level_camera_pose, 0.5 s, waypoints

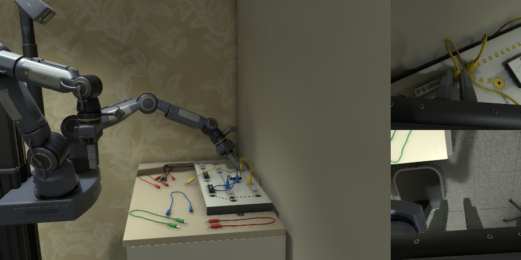R -308 305 1061, 0 100 0, 8 0 -100, 25. L 183 512 1683, 57 77 -28, -43 -1 -90, 11. Base. Camera 1371, -1 20 98, 100 3 0
R423576515500600500508500400025 L546628671557577472457499410011 B500500500

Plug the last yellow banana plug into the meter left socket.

L545626671557578473458500409025
